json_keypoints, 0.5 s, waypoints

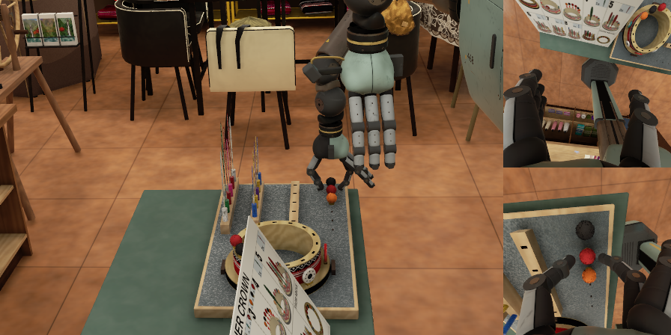R 349 -411 840, -1 1 -100, -99 12 1, 35, tips 0 -28 145, 23 103 129, 0 25 147, -23 102 129. L 387 213 1258, 0 0 -100, 0 -100 0, 126, tips 0 76 145, 23 -74 147, 0 -74 147, -23 -74 147. Base. Camera 589 1218 1727, -2 -89 -45, -100 5 -5
{"right": {"points": [349.2, -412.0, 959.7, 375.8, -414.6, 839.5, 321.2, -407.9, 839.9], "thumb": [0.0, -27.7, 145.1], "index": [23.0, 102.6, 129.0], "middle": [0.0, 25.1, 146.9], "ring": [-23.0, 102.3, 129.0]}, "left": {"points": [387.5, 213.2, 1378.1, 387.4, 140.2, 1258.1, 387.2, 286.3, 1258.2], "thumb": [0.0, 75.7, 144.9], "index": [23.0, -74.0, 146.6], "middle": [0.0, -74.0, 146.6], "ring": [-23.0, -74.0, 146.6]}, "base": [0.0, 0.0, 0.000]}

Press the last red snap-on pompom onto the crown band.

{"right": {"points": [348.5, -412.0, 952.5, 359.7, -412.6, 832.4, 336.1, -409.7, 832.6], "thumb": [0.0, 1.8, 134.3], "index": [23.0, 96.6, 134.0], "middle": [0.0, -16.4, 127.2], "ring": [-23.0, 96.3, 134.1]}, "left": {"points": [386.7, 213.0, 1378.4, 386.7, 139.9, 1258.4, 386.5, 286.0, 1258.3]}, "base": [-0.3, -0.3, 0.000]}
